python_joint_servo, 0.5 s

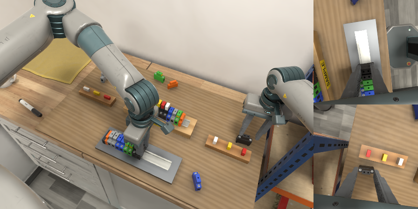R joints 95 49 -102 89 -87 82 29, 660 -356 90, 0 0 -100, -18 98 0, 44. L joints 97 7 -104 117 -90 76 23, 428 -56 74, 0 1 -100, -100 -7 0, 25. Torso joints 731. Base. Camera 120 -258 748, 57 29 -77, 49 -87 4
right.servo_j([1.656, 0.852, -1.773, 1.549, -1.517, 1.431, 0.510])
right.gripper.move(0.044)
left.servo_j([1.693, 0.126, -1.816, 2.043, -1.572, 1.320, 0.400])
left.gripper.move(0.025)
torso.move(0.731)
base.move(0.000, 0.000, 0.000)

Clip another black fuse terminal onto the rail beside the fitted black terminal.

right.servo_j([1.619, 0.841, -1.779, 1.536, -1.536, 1.398, 0.493])
left.servo_j([1.688, 0.131, -1.815, 2.043, -1.573, 1.315, 0.395])
left.gripper.move(0.038)
